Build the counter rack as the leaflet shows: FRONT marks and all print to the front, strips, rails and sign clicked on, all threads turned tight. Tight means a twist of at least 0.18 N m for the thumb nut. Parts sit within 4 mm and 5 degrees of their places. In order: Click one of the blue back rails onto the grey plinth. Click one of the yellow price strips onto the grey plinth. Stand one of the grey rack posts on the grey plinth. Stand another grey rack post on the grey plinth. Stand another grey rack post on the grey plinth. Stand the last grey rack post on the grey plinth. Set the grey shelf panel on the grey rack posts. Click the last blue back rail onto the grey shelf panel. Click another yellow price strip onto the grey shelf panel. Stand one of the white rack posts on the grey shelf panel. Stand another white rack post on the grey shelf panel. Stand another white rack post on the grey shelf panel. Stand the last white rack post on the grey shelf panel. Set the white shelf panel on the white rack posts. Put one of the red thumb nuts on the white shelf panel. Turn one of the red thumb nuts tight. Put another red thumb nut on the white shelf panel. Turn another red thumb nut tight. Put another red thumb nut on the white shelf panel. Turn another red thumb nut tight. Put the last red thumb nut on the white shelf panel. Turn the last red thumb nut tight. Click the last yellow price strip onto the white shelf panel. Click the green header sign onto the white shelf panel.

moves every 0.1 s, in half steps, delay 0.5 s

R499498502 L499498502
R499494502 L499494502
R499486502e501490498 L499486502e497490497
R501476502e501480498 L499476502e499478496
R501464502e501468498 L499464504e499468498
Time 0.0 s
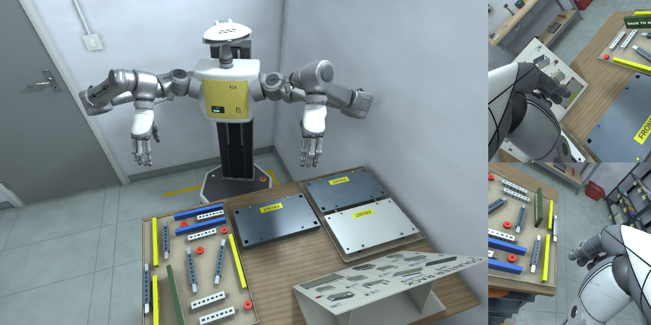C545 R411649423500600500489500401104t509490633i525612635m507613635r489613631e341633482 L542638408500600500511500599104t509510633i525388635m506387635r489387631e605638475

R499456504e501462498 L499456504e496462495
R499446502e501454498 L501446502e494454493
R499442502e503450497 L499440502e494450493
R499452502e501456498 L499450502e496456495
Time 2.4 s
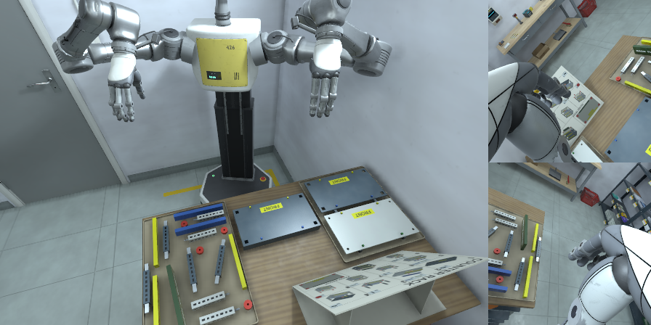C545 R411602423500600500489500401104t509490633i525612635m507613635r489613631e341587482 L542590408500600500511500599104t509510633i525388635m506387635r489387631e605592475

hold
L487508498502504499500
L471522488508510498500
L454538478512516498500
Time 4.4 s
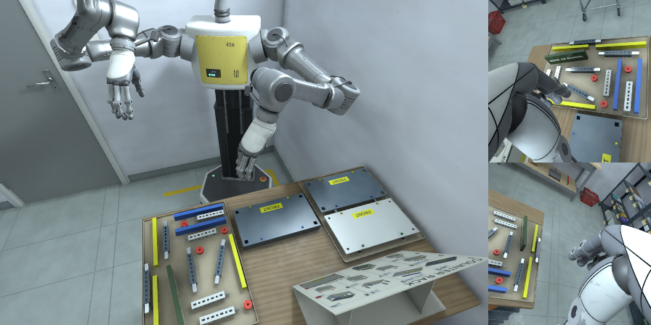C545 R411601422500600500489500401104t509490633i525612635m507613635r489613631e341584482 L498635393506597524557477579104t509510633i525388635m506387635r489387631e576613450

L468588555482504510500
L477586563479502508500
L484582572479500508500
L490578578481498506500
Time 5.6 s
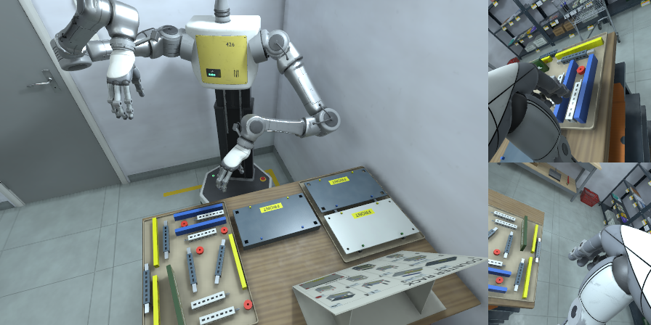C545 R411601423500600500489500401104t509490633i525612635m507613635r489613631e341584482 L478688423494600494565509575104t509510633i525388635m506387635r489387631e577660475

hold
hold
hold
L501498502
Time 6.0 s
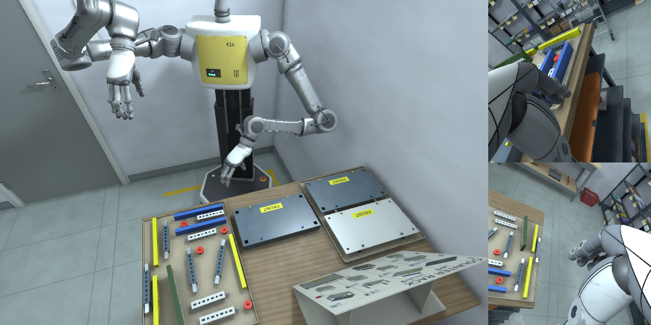C545 R411601423500600500489500401104t509490633i525612635m507613635r489613631e341584482 L480700439494600494565509575104t509510633i525388635m506387635r489387631e580669490

hold
L501498504
L501496504
hold
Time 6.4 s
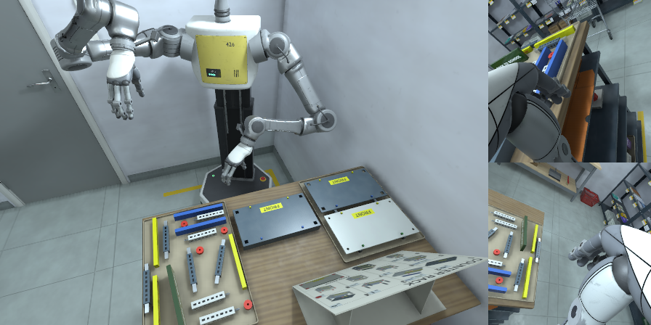C545 R411601422500600500489500401104t509490633i525612635m507613635r489613631e341584482 L480702442494600494566508575104t509510633i525388635m506387635r489387631e581671493

hold
hold
B501499503
B505495512
B512490525
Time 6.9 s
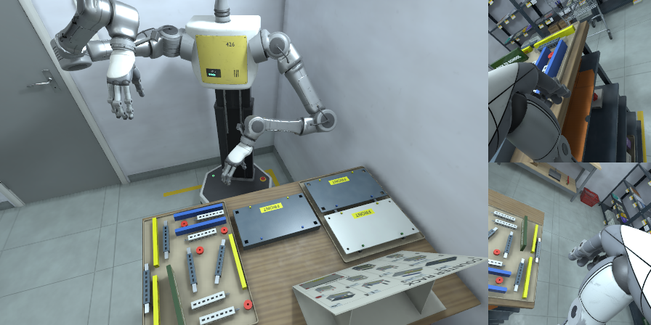C545 R411601423500600500489500401104t509490633i525612635m507613635r489613631e341584482 L480702442494600494566508575104t509510633i525388635m506387635r489387631e581671493

B518486538
B524482550
B528478560
B532475568
B535473574
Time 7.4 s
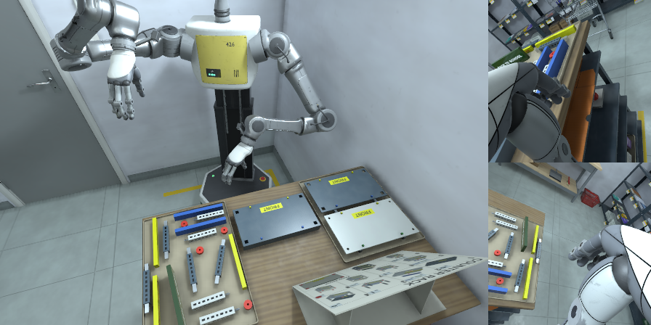C545 R412600422500600500491500400104t509490633i525612635m507613635r489613631e341584479 L481701442494600494565508576104t509510633i525388635m506387635r489387631e581671494

B537472578
B537472578
B536473576
B534475572
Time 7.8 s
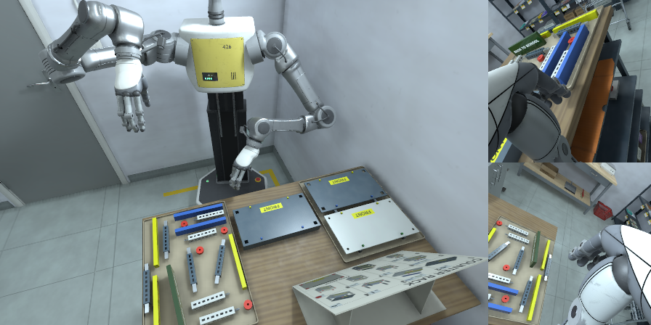C545 R422601408500600500502500400104t509490633i525612635m507613635r489613631e346584453 L488702436495600493555508583104t509510633i525388635m506387635r489387631e582671501

B531477566
L502498506 B527480557
B522483546
B515487533
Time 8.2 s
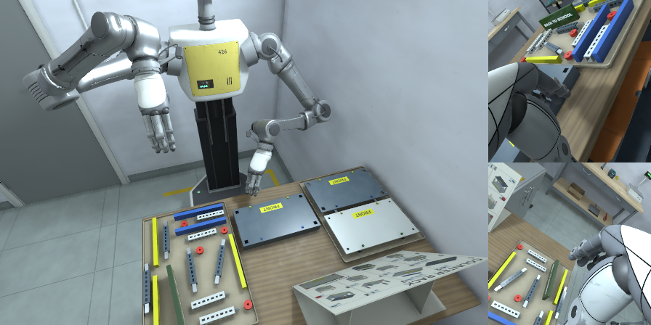C545 R447601384500600500526500404104t509490633i525612635m507613635r489613631e360584414 L504701427497600492534508594104t509510633i525388635m506387635r489387631e580671512

B509492520
hold
hold
hold
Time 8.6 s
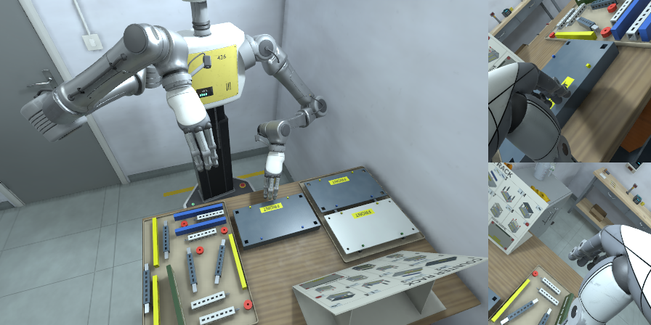C545 R471601370500600500545500411104t509490633i525612635m507613635r489613631e380584382 L519702424498600492515508599104t509510633i525388635m506387635r489387631e577671522

hold
hold
hold
hold
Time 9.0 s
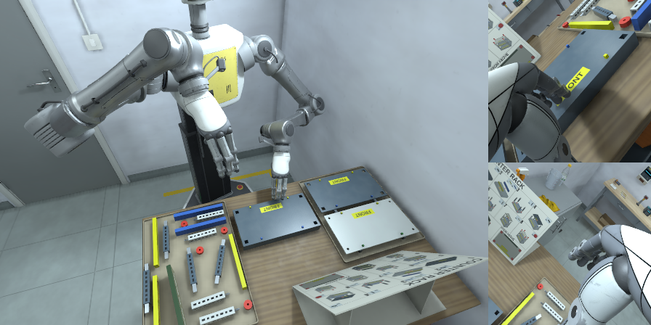C545 R480601366500600500551500414104t509490633i525612635m507613635r489613631e389584372 L524702423499600492508508599104t509510633i525388635m506387635r489387631e575671525

hold
hold
hold
Rr499486501
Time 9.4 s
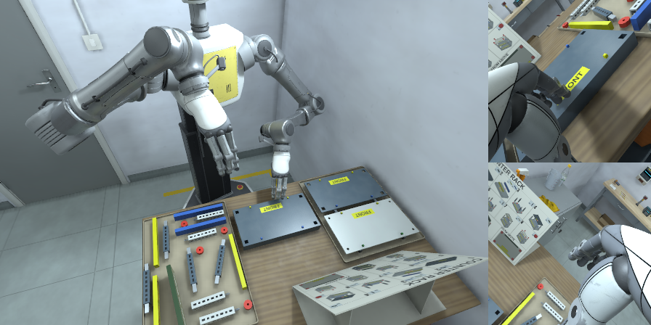C545 R480601366500600500550500414104t509490633i525612635m507613635r489613631e388584373 L524702423499600492508508599104t509510633i525388635m506387635r489387631e575671524

Rr499458493
Ri501500500r500436464
Rr501450445
Rr502476455
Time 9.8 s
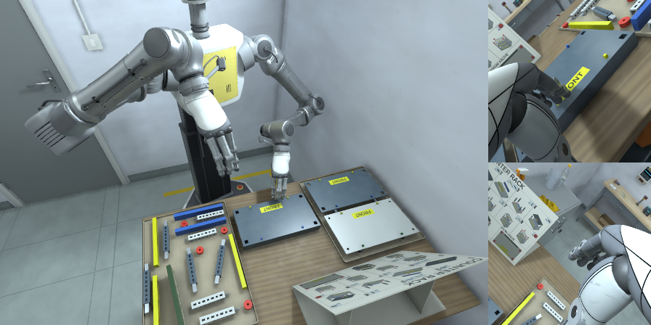C545 R480601366500600500550500414104t509490633i525612635m507613635r489613631e388584373 L524701423499600492508508599104t509510633i525388635m506387635r489387631e575671524

hold
Rr501499493
Rr500500494
Lt501494502i500496498m500498500
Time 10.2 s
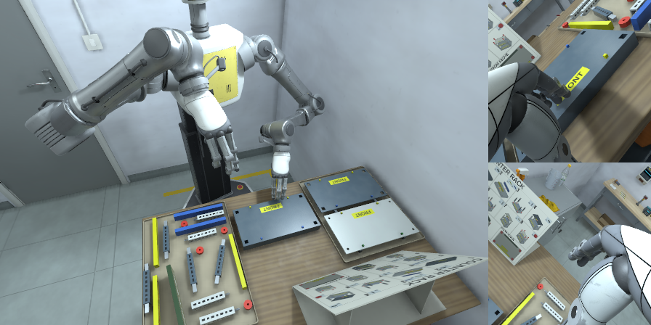C545 R480601366500600500550500414104t509490633i525612635m507613635r487567621e388584373 L524702423499600492508508599104t509510633i525388635m506387635r489387631e575671524

Lt505469505i501488495m500487498r499495499
Lt511431499i502472484m499471493r497481493
Lt518406476i503467477m499460483r495474488
Lt517417463i503470474m498467482r494467479
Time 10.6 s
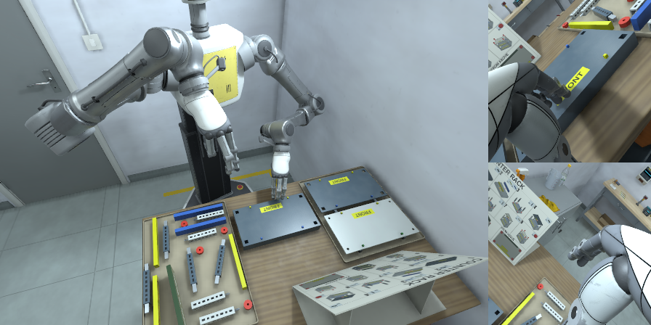C545 R480601366500600500550500414104t509490633i526612635m507613635r489543576e388584373 L524702423499600492508508599104t509510633i525388635m506387635r489387631e575671524

Li502481481m499481486r496479485
Li501492491m499490491r498490492
Lt501496495i498505505m500498498
Lt499508501i492530523m499526516r500515511
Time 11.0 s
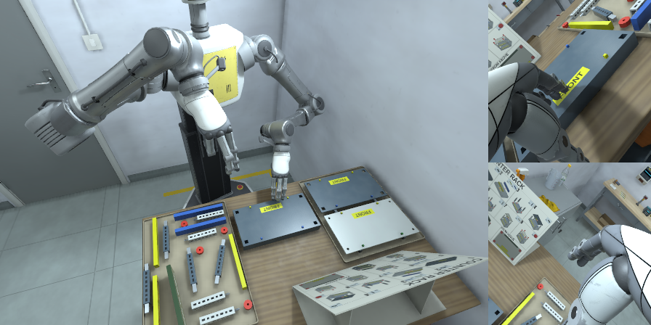C545 R480601366500600500550500414104t509490633i526612635m507613635r489543571e388584373 L524702423499600492508508599089t513478638i526373629m506372633r487379629e575671524

Lt496526499i490563529m499585517r502559520
Lt494545490i493580518m502608477r506598491
Lt494543484i498567504m503579453r507585454
Lt497526484i501536498m503530457r506544444
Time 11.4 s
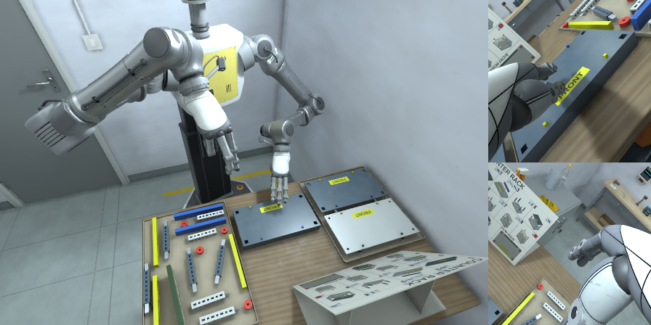C545 R480601366500600500550500414104t509490633i526612635m507613635r489543571e388584373 L524702423499600492508508599038t530397603i528347608m505338614r482348610e575671524

Lt499511491i501514497
Lt500504496i500503499m500502493
Rt500503501i500499500m500499500 Lt500504498i501506498m500500495r500500497
R494510502503498497500t501506501i500495501m500496500 L501494498501496502500i500503499
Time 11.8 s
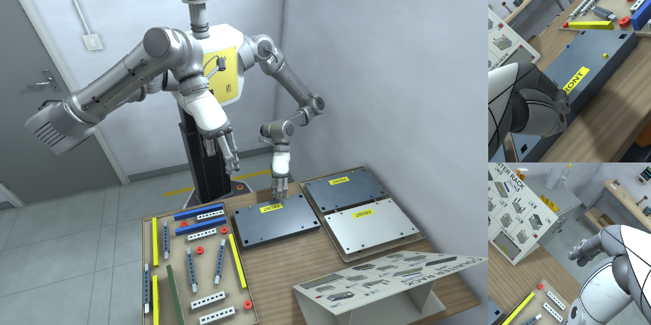C545 R480601366500600500550500414104t509490633i526612635m507613635r489543571e388584373 L524702423499600492508508599000t526423605i517406639m504423627r483413628e575671524

R486528502506496492500t501509500i500492500m500493500 L504488493502490506500i500503499r500500499
R475552501510492485500t502510500i500491500m500490500 L508482483503482510500i500502500
R465572500514488477500t502509500i500491500m500489500 L512476476506476513500
R456590500517488474500t502510500i500490500m500489500 L514468471506472515500
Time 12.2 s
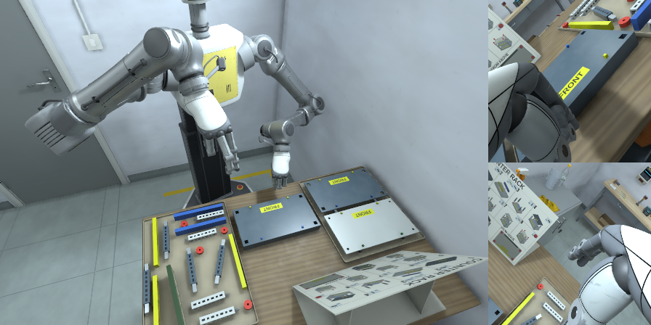C545 R480601366500600500550500414104t509490633i526612635m507613635r489543571e388584373 L524702423499600492508508599000t523449588i518443636m507453584r489456573e575671524

R451600502517488474500t502510500i500489500m500489500 L518464468506468515500
R450604507518490476500t502511500i500489500m500490500 L524462468505466515500
R452604508517492478500t502510500i500490500m500489500 L528464469507466517500
R453602510515496481500t502510500i500490500m500489500 L531464470507466517500
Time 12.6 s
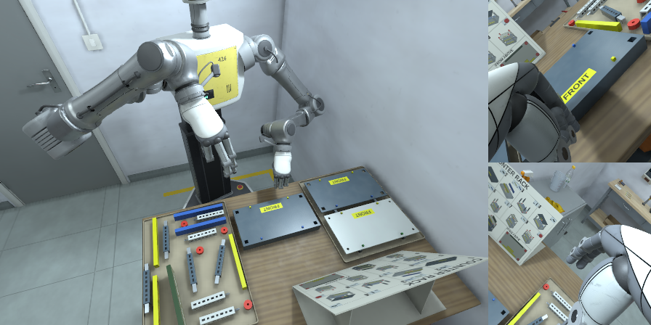C545 R478606367505600504553501415089t510500634i526603635m506605635r489543571e382589374 L525700421495600493501507600000t522452587i518447635m507453580r489456572e574672523

R453602512512500486500t501509500i500489500m500489500 L535462469506466515500
R452602512510504491500t501509500i500489500m500489500e439544556 L538462468506466515500
R453602516507506494500t501509500m500489500 L545462470506466515500
R451600519504510499500t501508500i500495500m500495500 L554462471506466515500
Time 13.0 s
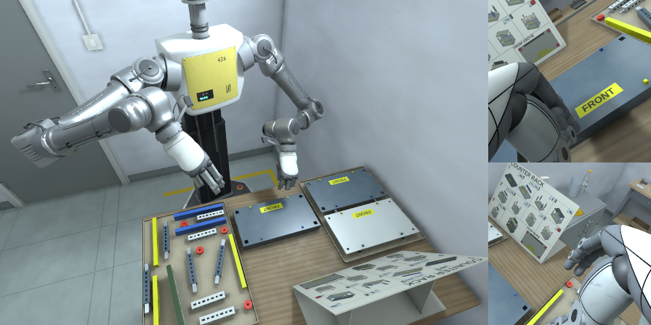C545 R469627367522596517560500420062t512512634i526590636m506591635r489543571e359605383 L528693414485599495478502598000t522452587i519448635m507453580r489456571e572673515

R452598521501514504500t500503500i500496500m500496500 L563458473508466512500e511474461
R452596521498518509500i500499500m500499500 L578460475507468510500
R454596522495522512500t501509498i499494499m500494498r500501499 L594464478507470508500
R454598522492524515500t500501500i500499500m500499500r500501500 L605470490506476505500
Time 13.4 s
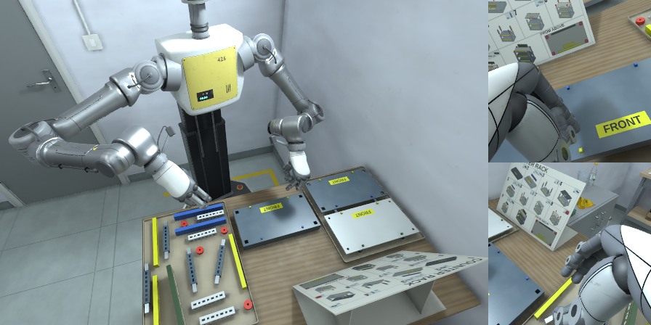C545 R459648369532591526561501421037t514524634i526576636m506577635r489543571e343615395 L535685407474597495455492589000t522452587i519448635m507453580r489456571e571672506

R455596524489526518500t500505499i500496499m500497499e492550528 L608478497504484499500
R461588522489526520500t499497501i500502500m500502501r500500501e495564526 L608490505500494492500
R468576520489524518500 L608498512498502486500
R477560515490518515500 L603512517494512481500
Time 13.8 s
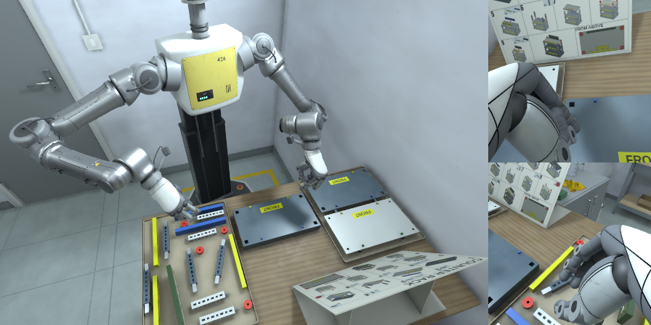C545 R449669372533591524553503416024t515530634i526571636m506570635r489543571e335618405 L548677401466594493436482575000t522452587i519448635m507453580r489456571e572667499

R486544510493512511500 L597524519493520477500
R495526506 L585534521491526476500
R499510502499502502500 L572540518490528474500
L555546517488528474500
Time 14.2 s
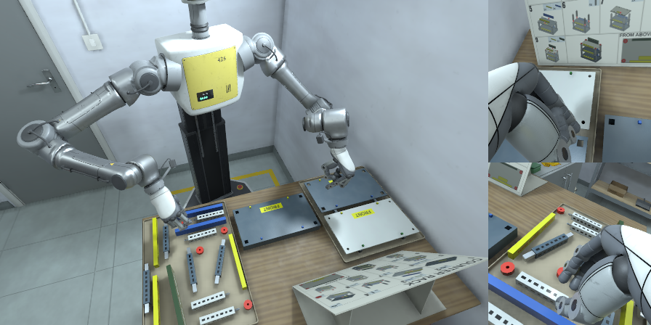C545 R439690376527596513537502407017t516534633i525567635m506568635r489544571e332627412 L570673399466594492428480566000t522452587i519448635m507453580r489456571e579661499

L542552515489528476500
L531556514489530476500
L522560512489530476500
L514556511490528480500
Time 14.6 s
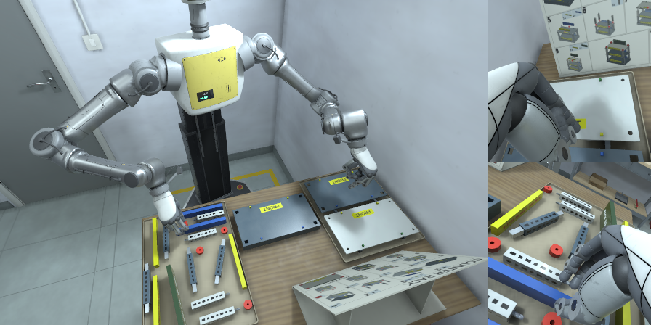C545 R436700378521598506528500404021t515532634i525570635m506569635r489544571e333635415 L591677402479597492435493576000t522452587i519448635m507453580r489456571e585657509

L506550507491524484500
L503538503492518488500
L499530502493512492500
L497520503496506495500
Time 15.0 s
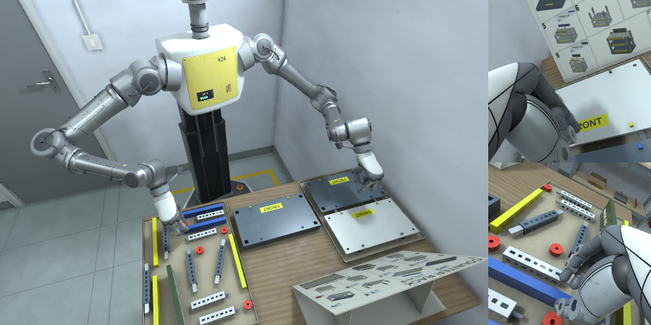C545 R436701378520598506528500404021t515532634i525570635m506569635r489544571e333636415 L602688404494599487452508588000t522452587i519448635m507453580r489456571e586659520

hold
hold
hold
hold
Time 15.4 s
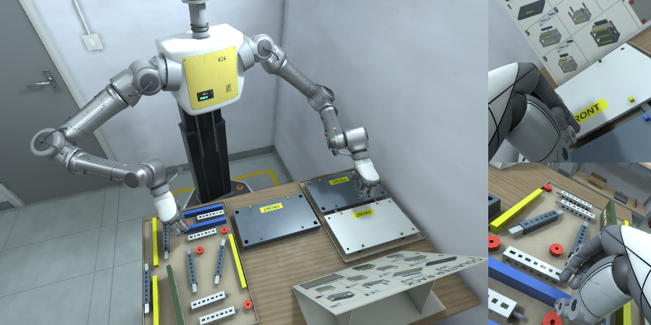C545 R436701378520598506528500404021t515532634i525570635m506569635r489544571e333636415 L604698405504598482470519594000t522452587i519448635m507453580r489456571e584661526

hold
hold
R499498504
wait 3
R498504499
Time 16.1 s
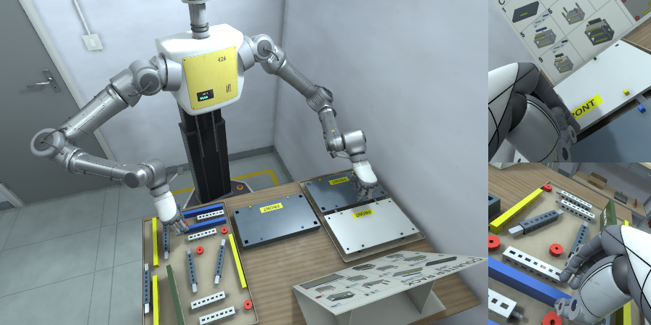C545 R436701378520598506528500404021t515532634i525570635m506569635r489544571e333636415 L604701405506598480473521594000t522452587i519448635m507453580r489456571e583662527

R496512495
R499518496
R500520500
R499518502
R499514504
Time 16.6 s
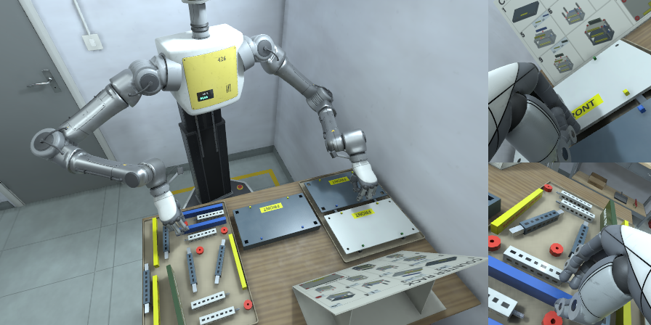C545 R436701378520598506528500404021t515532634i525570635m506569635r489544571e333636415 L604701405506598480473521594000t522452587i519448635m507453580r489456571e583662526

hold
R501500502
hold
hold
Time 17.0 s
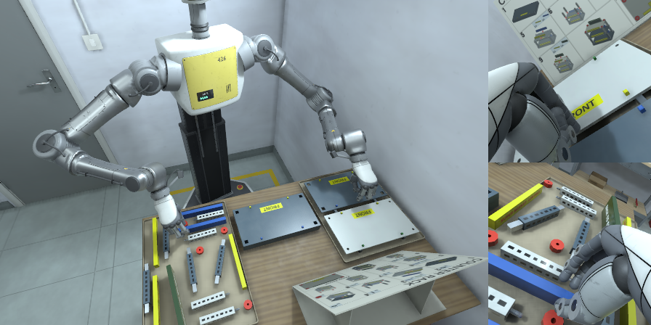C545 R435705377520598506528500404021t515532634i525570635m506569635r489544571e333637415 L604701405506598480473521594000t522452587i519448635m507453580r489456571e583662526

Rt501507500i500493500m500492500
Rt502512499i500491500m500488498
Ri500490500m500489498
Rt502512499i499490498m500489497
Rt503518496i498487496m499485494
Rt504520496i497486495
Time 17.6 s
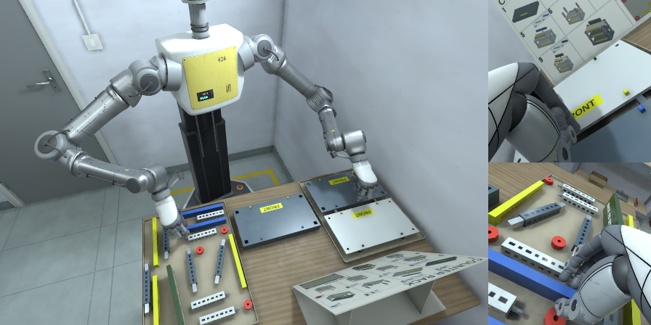C545 R436706377520598506528500404021t515532634i525570635m506569635r489544571e333639416 L604701405506598480473521594000t522452587i519448635m507453580r489456571e583662526

Rt504521495
Ri498489496m499489494
Rt504523494i498490497m499489495
R498502501
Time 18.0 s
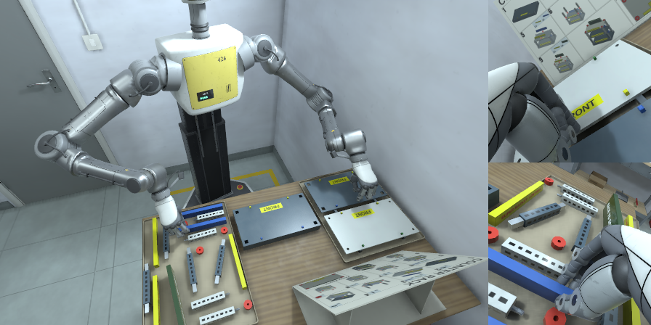C545 R436706377520598506528500404010t516536635i526562636m507562636r489544571e333639416 L604701405506598480473521594000t522452587i519448635m507453580r489456571e583662526

hold
hold
R498488501 L499506496
R500474500502498501500 L497514490
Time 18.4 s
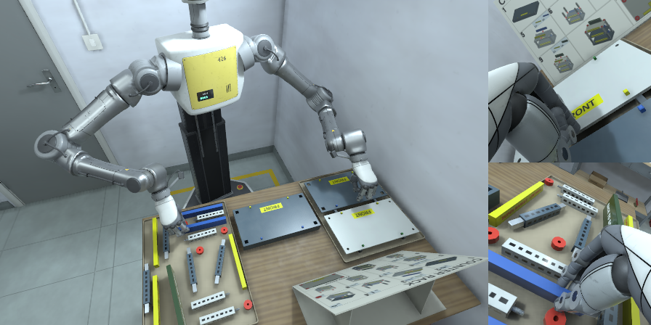C545 R436706377520598506528500404009t516535637i525559636m506559636r489544571e333639416 L604701405506598480473521594000t522452587i519448635m507453580r489456571e583662526

R513458496510494499500 L496518493
R529452491518490497500 L498516499
R558454483525486495500 L499514502
R585464477529484493500e569522438 L499512504
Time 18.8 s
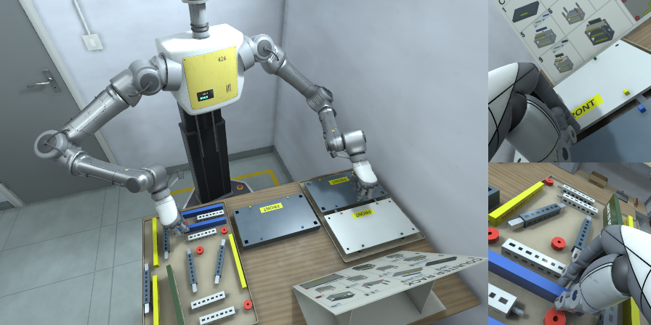C545 R436706377520598506528500404009t516535637i525560636m506560636r489544571e333638416 L604701405506598480473521594000t522452587i519448635m507453580r489456571e583662526

R605474475529482493500e589544436 L498508509
R612484475525484495500 L497506518
R613488479518490497500 L492504529
R612490483512494497500 L489504539
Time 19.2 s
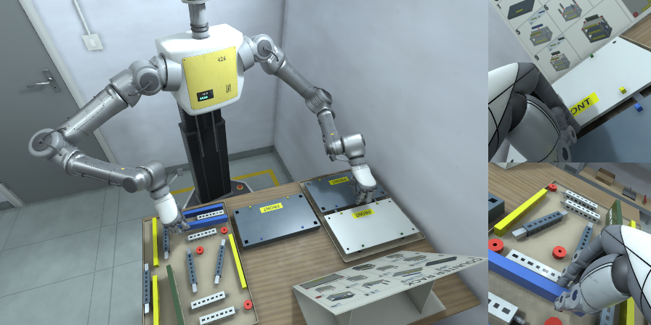C545 R438699376520597513532506405009t516535637i525560636m506560636r489544571e335633411 L604704404506598480473521594000t522452587i519448635m507453580r489456571e582664525

R611488486504498499500 L490504543
R611488488494502502500 L489502539i500503499
R612486492487508504500 L489500533
R610484497480512504500e615512472 L493498525e504494520
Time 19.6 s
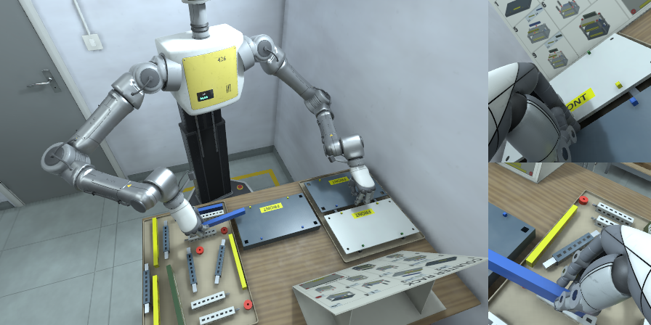C545 R458693372521591535543524413009t516535637i525560636m506560636r489544571e352640398 L603706405506598480473521594000t522452587i518447635m507453580r489456571e581665526

R606486500475516505500e615512480 L496498516i501503499
R597494503473518506500 Li501503499
R576504504475514505500 Li501503499
R549516504480512502500 Li500503499
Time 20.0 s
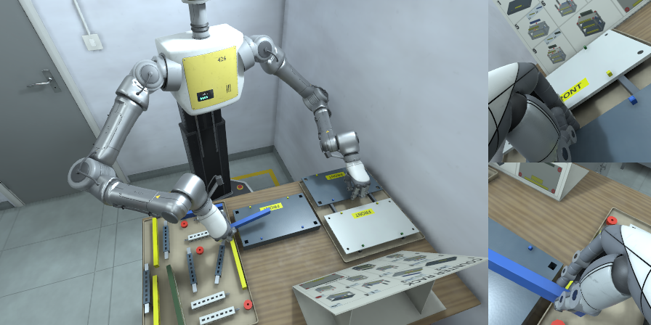C545 R482691368520590540545527415009t516535637i525560636m506560636r489544571e375645388 L601707412506598480473521594000t522452587i518447635m507453580r489456571e580665534

R521522502486508502500 Li500503499
R505522503492504500500 Li500502499
R498512501496502499500
hold
